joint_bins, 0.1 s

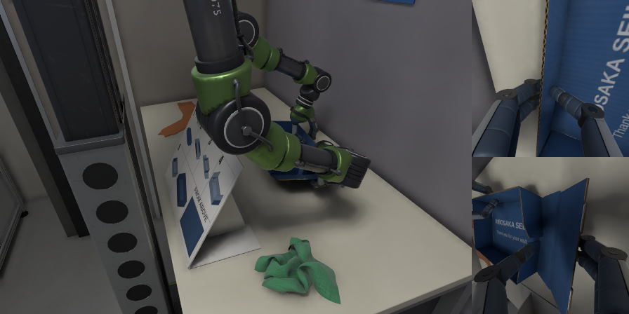R joints -7 1 61 83 -73 57, 438 4 79, 14 58 -80, 3 -81 -58, 46, tips 0 -31 145, 12 33 147, -12 31 147. L joints 3 26 38 -3 -91 -7, 545 245 43, 20 -3 -98, -98 7 -21, 0, tips 0 6 145, 12 -9 146, -12 -8 147. Torso joints 842. Base. Camera 0 -667 625, 23 81 -53, 95 -30 -4

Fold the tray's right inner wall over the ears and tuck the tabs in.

125 127 134 127 130 135 89 128 128 128 128 127 128 128 128 128 128 128 128 128 128 128 0 128 128 128 128 128 128 128 128 128 128 128 128 128
